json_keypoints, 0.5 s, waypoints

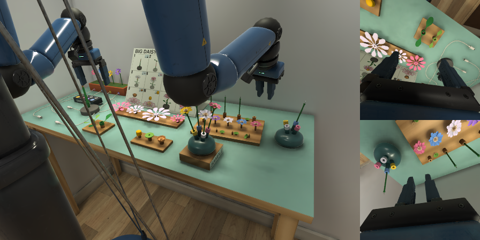R 527 -317 164, 38 -4 -92, 23 97 5, 26. L 330 293 211, 10 3 -99, -29 96 0, 94. Base. Camera -201 -403 455, 75 45 -48, 48 -87 -7
{"right": {"points": [480.9, -311.5, 274.6, 521.7, -338.8, 162.8, 532.3, -294.5, 165.1]}, "left": {"points": [318.1, 288.9, 330.1, 312.9, 347.1, 210.8, 346.5, 238.1, 210.6]}, "base": [0.0, 0.0, 0.000]}

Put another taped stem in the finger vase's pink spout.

{"right": {"points": [488.2, -217.8, 237.1, 547.0, -246.3, 133.9, 551.6, -200.8, 134.1]}, "left": {"points": [318.3, 288.6, 330.1, 313.1, 346.8, 210.8, 346.7, 237.8, 210.7]}}
